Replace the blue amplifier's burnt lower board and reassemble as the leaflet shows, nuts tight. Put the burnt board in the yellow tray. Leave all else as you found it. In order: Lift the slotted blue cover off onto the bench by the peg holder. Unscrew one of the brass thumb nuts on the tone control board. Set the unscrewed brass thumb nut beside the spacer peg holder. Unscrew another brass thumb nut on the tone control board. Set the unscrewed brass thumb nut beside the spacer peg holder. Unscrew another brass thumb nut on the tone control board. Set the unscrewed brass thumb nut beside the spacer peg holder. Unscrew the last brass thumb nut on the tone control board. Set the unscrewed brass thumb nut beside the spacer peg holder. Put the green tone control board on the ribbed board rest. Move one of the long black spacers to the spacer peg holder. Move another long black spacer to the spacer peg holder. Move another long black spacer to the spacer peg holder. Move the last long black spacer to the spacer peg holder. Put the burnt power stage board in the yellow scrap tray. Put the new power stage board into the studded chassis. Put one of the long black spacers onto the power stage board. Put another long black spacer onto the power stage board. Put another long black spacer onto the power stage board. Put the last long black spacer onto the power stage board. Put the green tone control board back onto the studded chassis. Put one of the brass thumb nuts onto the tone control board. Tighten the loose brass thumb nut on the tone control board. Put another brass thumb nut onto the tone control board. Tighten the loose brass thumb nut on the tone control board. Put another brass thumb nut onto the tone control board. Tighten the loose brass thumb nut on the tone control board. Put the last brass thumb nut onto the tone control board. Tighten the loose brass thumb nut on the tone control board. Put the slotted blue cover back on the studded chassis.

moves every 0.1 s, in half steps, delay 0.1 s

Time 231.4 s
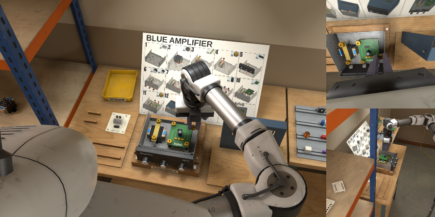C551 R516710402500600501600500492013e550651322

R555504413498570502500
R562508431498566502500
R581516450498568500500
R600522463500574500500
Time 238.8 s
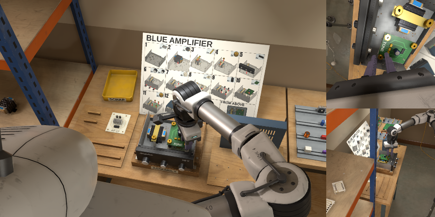C551 R509720396500600500468500595023e549642318

hold
hold
hold
R500500500500450500500
R500500500500400500500
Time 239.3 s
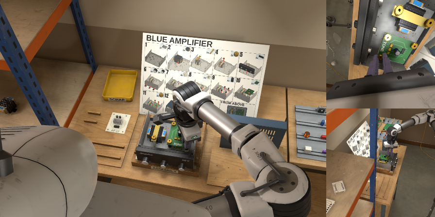C551 R509720396500600500468500595013e549642318

R500500500500382500500
R500500502500382500500
R500500502500382498500
R500500502502380500500
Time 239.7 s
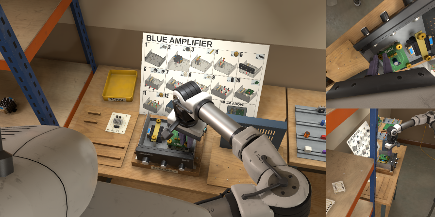C551 R509720396500600500414500552013e550645318

R500500502502380500500
R498500500500382500500
R498500500500382500500
R498500500500380500500
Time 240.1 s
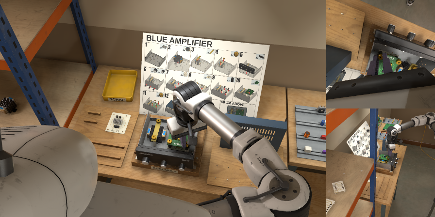C551 R509720396500600500410500455013e551648318

R498500500500380500500
R498500500500380500500e504522498
R498500500500380500500
R498500500500382500500
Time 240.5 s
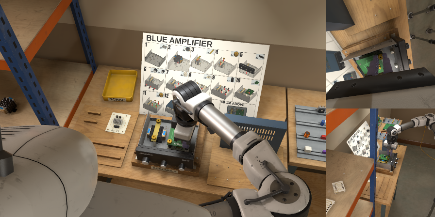C551 R509720396501600500479500402013e551651317

R498500500500382500500
R498500500500380500500
R498500500500380500500
R498500500500380500500
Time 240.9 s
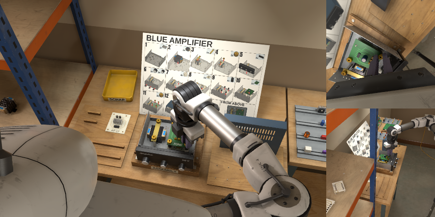C551 R509720396501600500554500416013e552653317

R498500500500382500500
R498500500500388500510
R498500500500422500500
hold
